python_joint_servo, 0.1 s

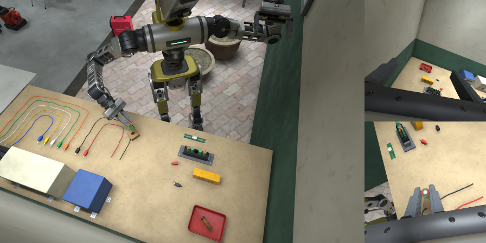R joints -40 43 39 131 -96 68 -39, 316 -319 138, 51 49 -71, 69 -73 0, 17. L joints 20 71 52 132 -80 82 25, 330 314 537, 89 -41 -22, -40 -91 9, 110. Torso joints 462. Base. Camera 930 -175 1053, -51 11 -85, 24 97 -2
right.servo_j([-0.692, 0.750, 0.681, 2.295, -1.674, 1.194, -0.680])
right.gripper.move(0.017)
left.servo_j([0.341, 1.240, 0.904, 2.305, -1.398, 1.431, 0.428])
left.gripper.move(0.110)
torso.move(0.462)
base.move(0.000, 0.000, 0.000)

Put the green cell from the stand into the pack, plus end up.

right.servo_j([-0.601, 0.860, 0.640, 2.366, -1.675, 1.210, -0.501])
right.gripper.move(0.000)
left.servo_j([0.341, 1.240, 0.903, 2.305, -1.398, 1.430, 0.428])
